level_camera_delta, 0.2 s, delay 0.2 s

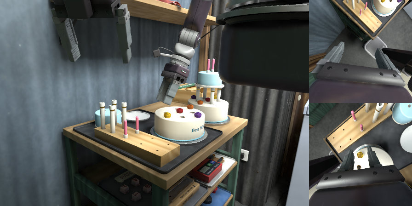R 37 168 711, -36 92 -17, -42 0 91, 41. L -104 11 410, 6 91 42, 99 0 -14, 94. Base. Camera 323, 0 25 97, 100 -2 0

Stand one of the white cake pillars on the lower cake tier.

R414485512499516502500 L499500500 B500500500
